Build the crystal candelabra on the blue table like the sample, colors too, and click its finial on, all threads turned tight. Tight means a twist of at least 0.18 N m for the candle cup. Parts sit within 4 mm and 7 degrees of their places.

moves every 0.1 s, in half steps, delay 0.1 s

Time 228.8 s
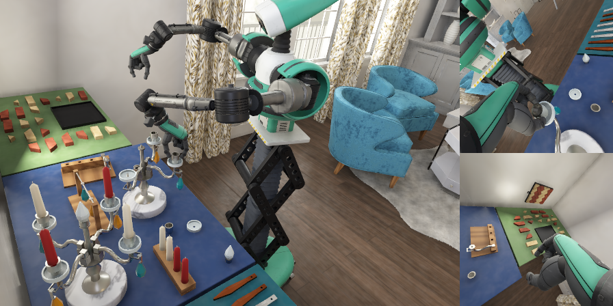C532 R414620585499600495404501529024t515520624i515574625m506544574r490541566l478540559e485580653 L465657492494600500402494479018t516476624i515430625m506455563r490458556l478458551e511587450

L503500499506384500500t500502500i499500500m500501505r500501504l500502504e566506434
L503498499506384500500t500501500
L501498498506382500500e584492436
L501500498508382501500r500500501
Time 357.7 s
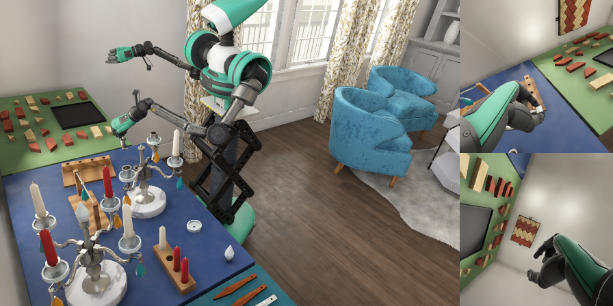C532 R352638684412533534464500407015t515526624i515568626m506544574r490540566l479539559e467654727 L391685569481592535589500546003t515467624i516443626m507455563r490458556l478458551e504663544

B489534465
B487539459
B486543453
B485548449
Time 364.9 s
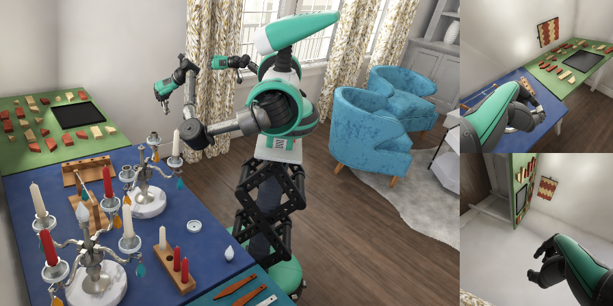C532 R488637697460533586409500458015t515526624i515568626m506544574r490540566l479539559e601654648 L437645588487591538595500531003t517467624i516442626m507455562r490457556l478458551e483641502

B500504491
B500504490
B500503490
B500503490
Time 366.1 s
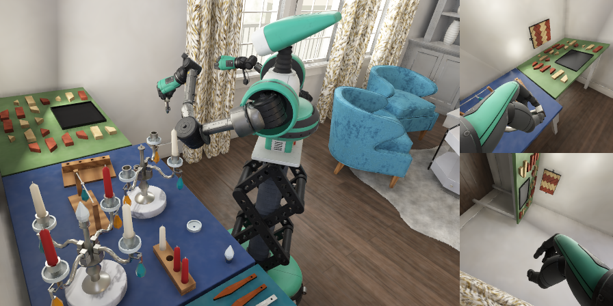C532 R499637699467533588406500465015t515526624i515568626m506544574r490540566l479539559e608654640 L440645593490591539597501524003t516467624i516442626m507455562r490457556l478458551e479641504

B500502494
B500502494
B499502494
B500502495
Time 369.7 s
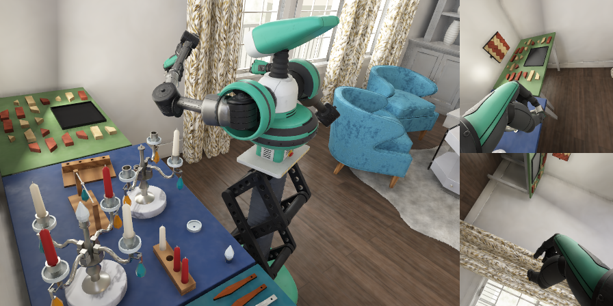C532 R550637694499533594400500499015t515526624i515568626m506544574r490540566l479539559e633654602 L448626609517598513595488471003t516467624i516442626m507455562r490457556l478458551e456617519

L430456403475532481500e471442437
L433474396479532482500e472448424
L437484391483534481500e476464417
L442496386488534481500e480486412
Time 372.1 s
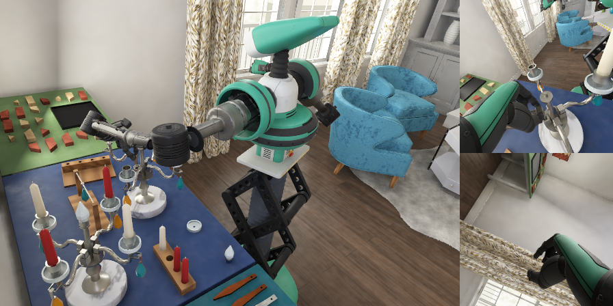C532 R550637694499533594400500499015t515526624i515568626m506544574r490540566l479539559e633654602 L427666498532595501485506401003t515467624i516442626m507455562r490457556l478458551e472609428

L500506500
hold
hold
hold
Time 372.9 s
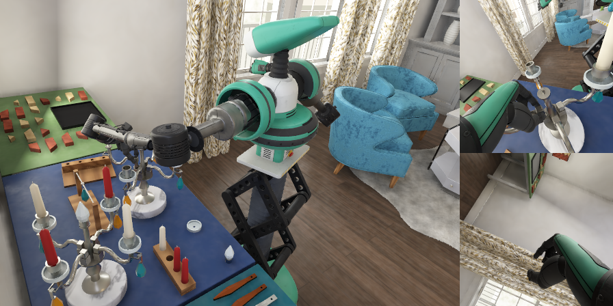C532 R550637694499533594400500499015t515526624i515568626m506544574r490540566l479539559e633654602 L427668498529596502483507402003t517467624i516442626m507455562r490457556l478458551e472609428

hold
L500504500
hold
L499504502
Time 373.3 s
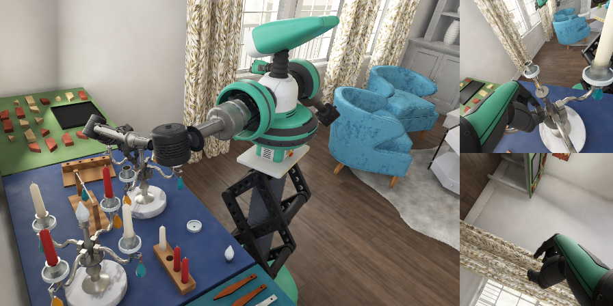C532 R550637694499533594400500499015t515526624i515568626m506544574r490540566l479539559e633654602 L427669498527596501481507402003t517467624i516442626m507455562r490457556l478458551e472609428

hold
L500504500
L501504498
L501504498
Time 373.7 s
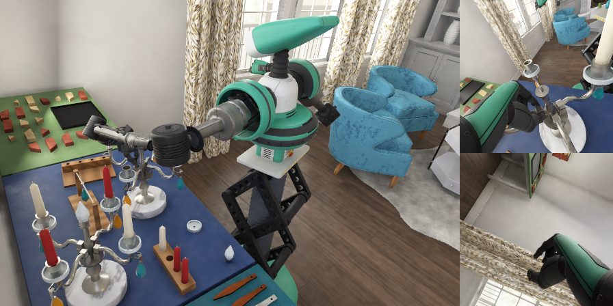C532 R550637694499533594400500499015t515526624i515568626m506544574r490540566l479539559e633654602 L427670499527596501481507402003t517467624i516442626m507455562r490457556l478458551e472609428

L500506500
L500508500
L500510500
L500510500
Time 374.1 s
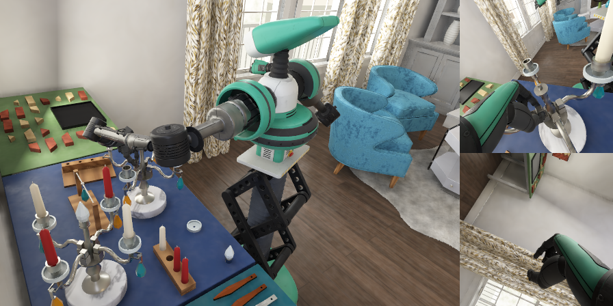C532 R550637694499533594400500499015t515526624i515568626m506544574r490540566l479539559e633654602 L427671499527596501481507402003t517467624i516442626m507455562r490457556l478458551e472610429

L500510500t503472488
L500510500
L500510500
L500512500
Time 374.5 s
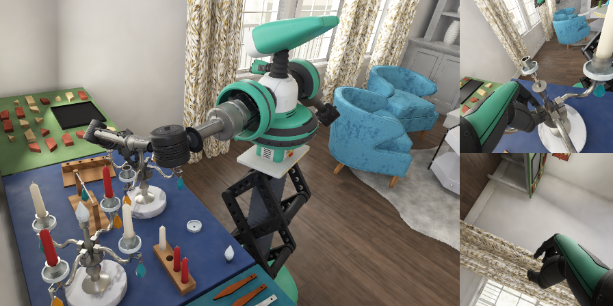C532 R550637694499533594400500499015t515526624i515568626m506544574r490540566l479539559e633654602 L427674499528596501481507402003t517467624i516442626m507455562r490457556l478458551e472610429

L500508500
hold
hold
L500500500t501485495i503516494
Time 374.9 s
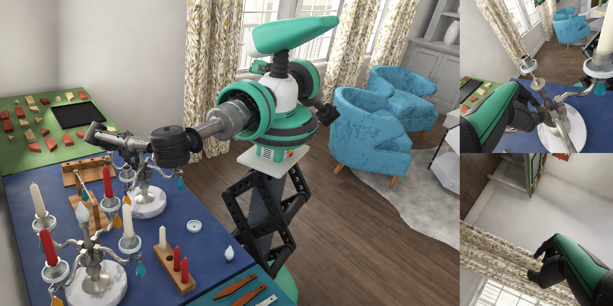C532 R550637694499533594400500499015t515526624i515568626m506544574r490540566l479539559e633654602 L427675499528596501481507402003t517467624i516442626m507455562r490457556l478458551e472611429

Lt501500500i500501500
Lt500501500i499499500
Lt500501500i499499500
Lt500501500i500498500
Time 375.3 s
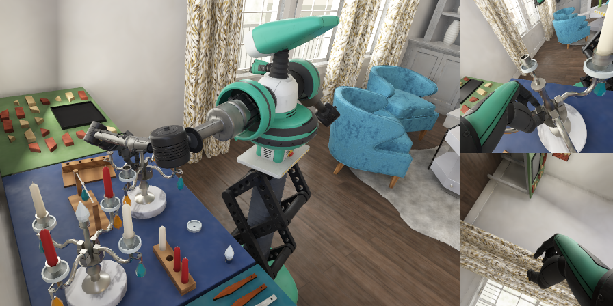C532 R550637694499533594400500499015t515526624i515568626m506544574r490540566l479539559e633654602 L427675499527596501481507402006t517469624i516440626m507455562r490457556l478458551e472611429

Lt500502500
Lt499507500i499492499m500501504r500501502l500501503
Lt499506500i499493499r500502506
Lt499502500i499496499m500501507r500501505l501502506
Lm500500505
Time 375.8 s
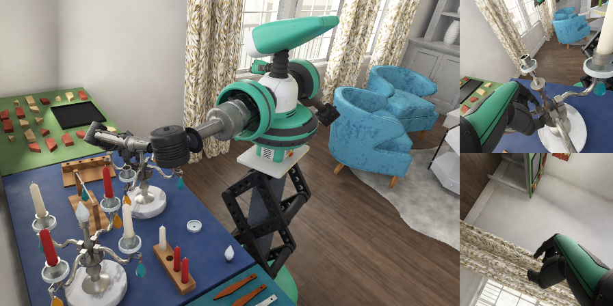C532 R550637694499533594400500499015t515526624i515568626m506544574r490540566l479539559e633654602 L427675499527596501481507402015t516475624i515433625m507456566r490459560l478460554e472611429

L498494499t500498500r500500502l500500503
L496486499t500499500m500500502r500500502l500500502
L494476500m500500502r500500502
L494474500m499500502r500500502
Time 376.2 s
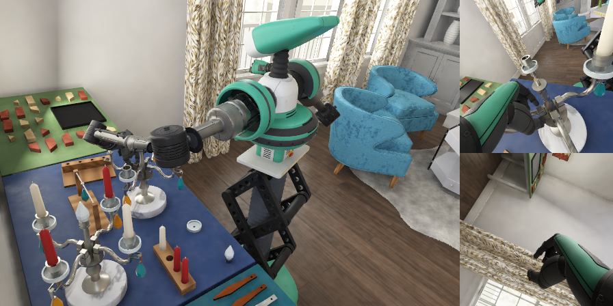C532 R550637694499533594400500499015t515526624i515568626m506544574r490540566l479539559e633654602 L426673498527596501481507402014t516474624i515433625m507457571r490459563l478461558e472611429

L492474499m499500502l501500501
L492474499m500500502r500500501
L491468501499504502500m500500502r500501501
L490458503497512503500
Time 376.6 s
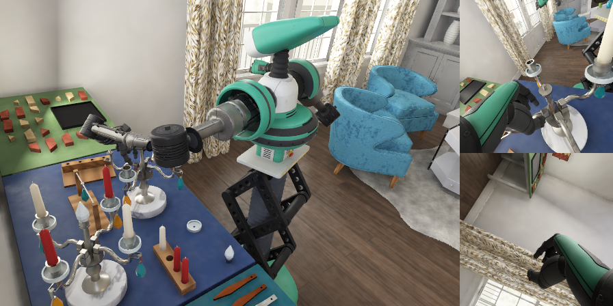C532 R550637694499533594400500499015t515526624i515568626m506544574r490540566l479539559e633654602 L425668498527596501481507402014t516474624i515433625m506457573r490459565l479461559e472610429

L485440507494518504500r500501501
L478420509492522504500
L469404504
L460398494500500500500
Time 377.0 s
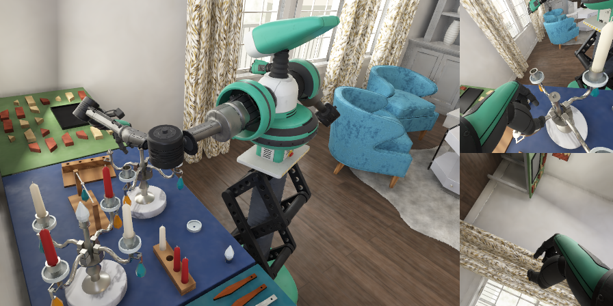C532 R550637694499533594400500499015t515526624i515568626m506544574r490540566l479539559e633654602 L421655499524597495469503405014t516474624i515433625m506457574r490460566l479461559e468614433

L460406488503486497500
L467422486506478494500
L478450490506480494500
L489476494
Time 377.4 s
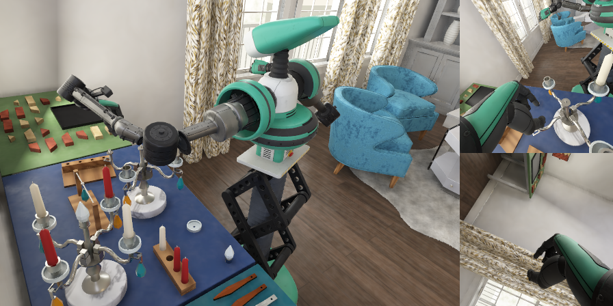C532 R550637694499533594400500499015t515526624i515568626m506544574r490540566l479539559e633654602 L414637497527596500479506402014t516474624i515433625m506457574r490460566l479461559e464615438

L498494499
hold
hold
hold
B500500501
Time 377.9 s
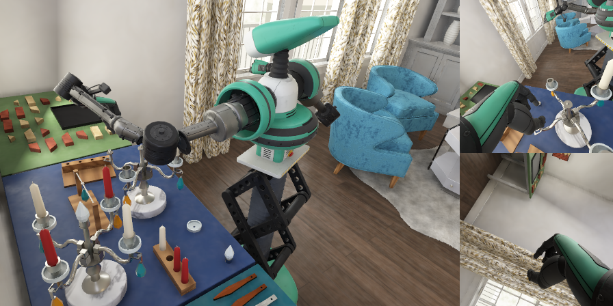C532 R550637694499533594400500499015t515526624i515568626m506544574r490540566l479539559e633654602 L413636497528596502481507402014t516474624i515433625m506457574r490460566l479461559e463615438

B497498507
B492495518
B485491533
B479487546
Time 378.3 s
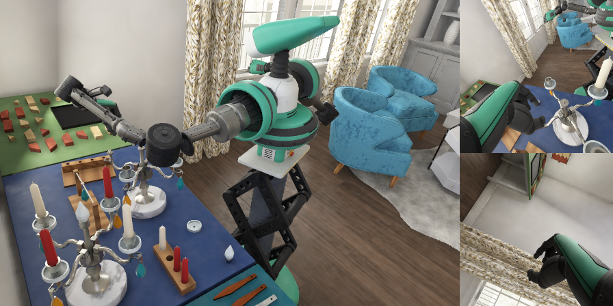C532 R546637694496533594400500496015t515526624i515568626m506544574r490540566l479539559e633654603 L416636493528596502484507402014t516474624i515433625m506457574r490460566l479461559e467615436

B473484558
B469481568
B467479576
B465476580
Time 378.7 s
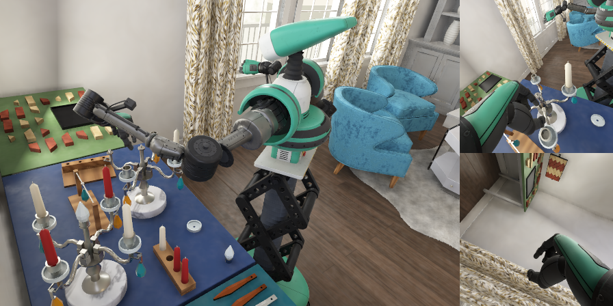C532 R532637690481533592402500479015t515526624i515568626m506544574r490540566l479539559e632654613 L437636469527596507501507400014t516474624i515433625m506457574r490460566l479461559e493615423

B464476582
B464476582
B466478579
B468479573
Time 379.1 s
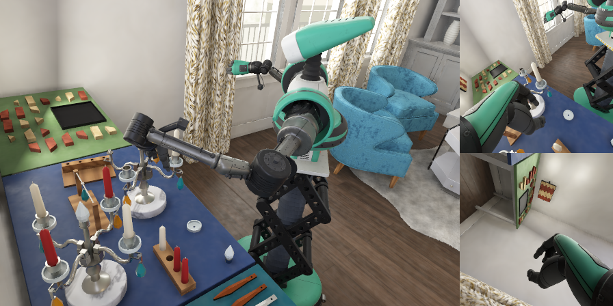C532 R513637681460533586409500458015t515526624i515568626m506544574r490540566l479539559e627654629 L470636444525596513523507403014t516474624i515433625m506457574r490460566l479461559e535615412

B472482564
B476485554
B482489542
B487492528
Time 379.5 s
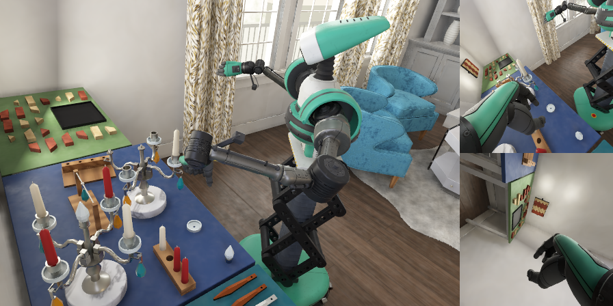C532 R501637671446533578418500443015t515526624i515568626m506544574r490540566l479539559e621654640 L499636431522596517540507408014t516474624i515433625m506457574r490460566l479461559e570615410

B494496514
B500501509
B505505515
B509509529
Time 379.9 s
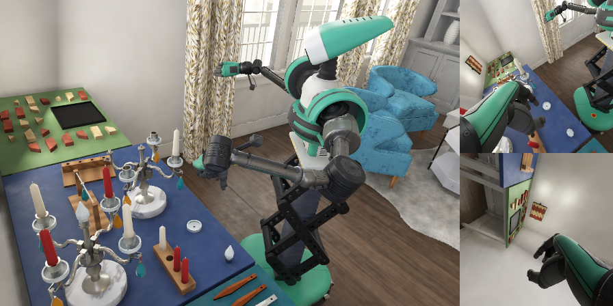C532 R497637668442533575421499439015t515526624i515568626m506544574r490540566l479539559e619654643 L506635428521596518544507410014t516474624i515433625m506457574r490460566l479461559e580615411

B512513544
B516518556
B518521566
B520524573
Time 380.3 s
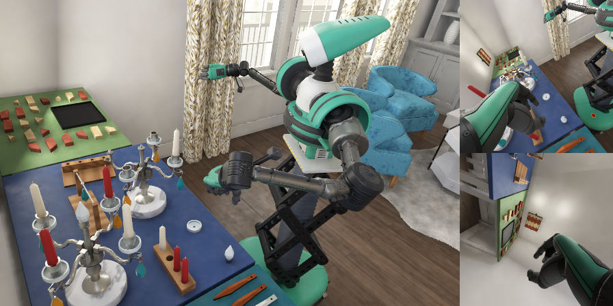C532 R476637648433533567429500430015t515526624i515568626m506544574r490540566l479539559e603654639 L515636411519596520555507417014t516474624i515433625m506457574r490460566l479461559e590615404

B521525579
B523526582
B523526583
B522525580
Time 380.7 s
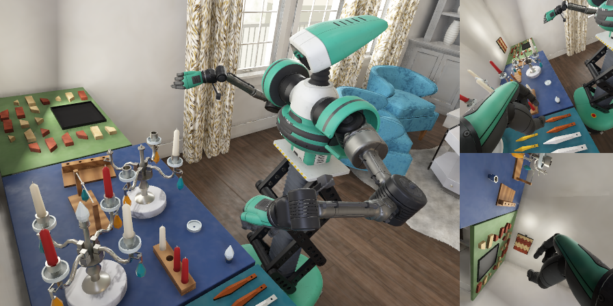C532 R447637606421533551446500416015t515526624i515568626m506544574r490540566l479539559e573654627 L536636384514596524572507431014t516474624i515433625m506457574r490460566l479461559e610615394

B520523574
B518521567
B516518557
B513514546
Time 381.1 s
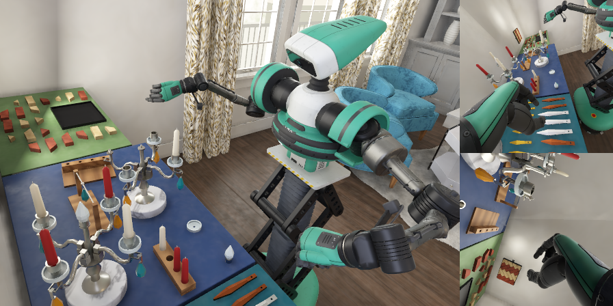C532 R428637564412533534464500407015t515526624i515568626m506544574r490540566l479539559e547654609 L561636364509596527584507446014t516474624i515433625m506457574r490460566l479461559e632615389

B509510532
B505506518
hold
hold
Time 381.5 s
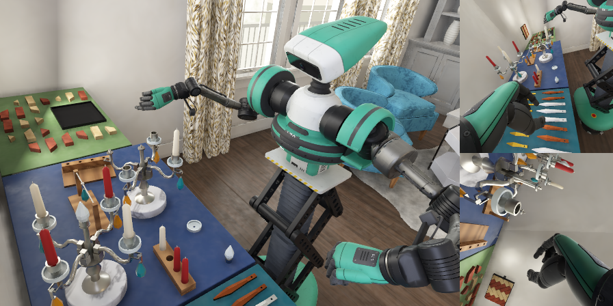C532 R424637546409533527471500404015t515526624i515568626m506544574r490540566l479539559e537654598 L572636357506596527588508453014t516474624i515433625m506457574r490460566l479461559e643615388

hold
hold
hold
hold
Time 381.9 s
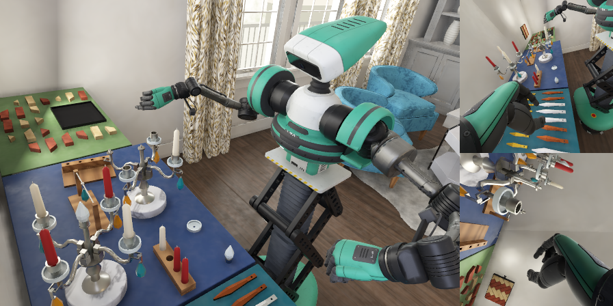C532 R424637547409533527471500404015t515526624i515568626m506544574r490540566l479539559e537654599 L572636358507596527588507453014t516474624i515433625m506457574r490460566l479461559e643615388

hold
hold
hold
R498498480t500495500i500505499
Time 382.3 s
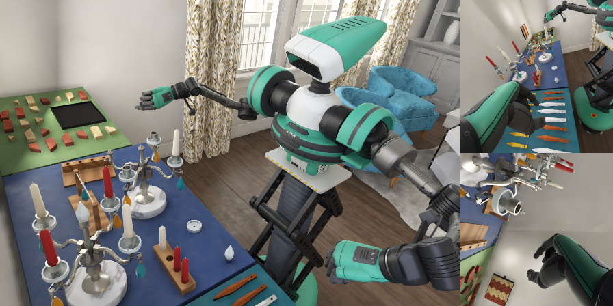C532 R424637547409533527471500404015t515526624i515568626m506544574r490540566l479539559e537654598 L572636358506596527588507453014t516474624i515433625m506457574r490460566l479461559e643615388

R498494457499502497500t500489500i500511499
R497492429497504490500t500485500i500516500
R497492412493506483500t500483500i500516500
R502494392491508478500
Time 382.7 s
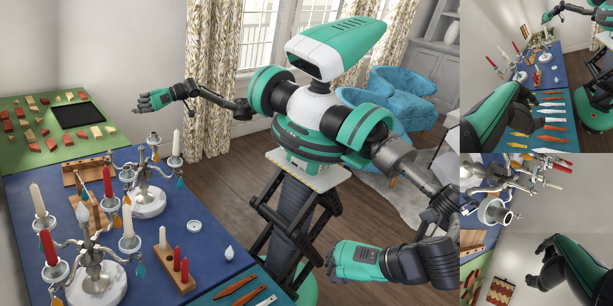C532 R424637537411537528470500405035t515513624i515582625m506544574r490540566l479539559e530654597 L572636358506596527588507453014t516474624i515433625m506457574r490460566l479461559e643615388

R508496382490510475500t500494500
R514500376490512475500
R520506378488512474500e390456444
R529514383486512474500e412486420
